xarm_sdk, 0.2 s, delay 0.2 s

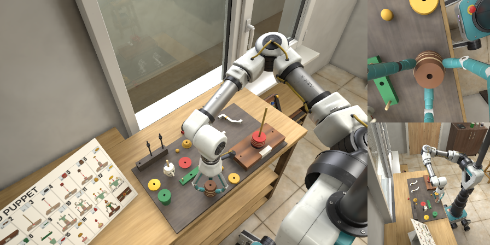R 354 11 60, 0 0 -100, -64 77 0, 46, tips 0 -29 199, 26 16 199, -25 15 199. Base. Camera 67 329 950, 51 -40 -76, -68 -73 -7
arm.set_servo_cartesian([354.4, 10.5, 60.4, 179.8, -0.2, -140.0])
arm.set_gripper_position(223)
arm.move_thumb(0.0, -28.7, 198.9)
arm.move_index(25.9, 15.9, 199.5)
arm.move_middle(-24.8, 14.8, 199.2)
base.move(0.0, 0.0, 0.0)

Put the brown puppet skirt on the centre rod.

arm.set_servo_cartesian([359.2, -55.8, 147.7, 179.7, -0.1, -144.5])
arm.set_gripper_position(151)
arm.move_thumb(0.0, -12.2, 194.6)
arm.move_index(4.0, 1.6, 192.5)
arm.move_middle(-4.1, 2.5, 192.4)
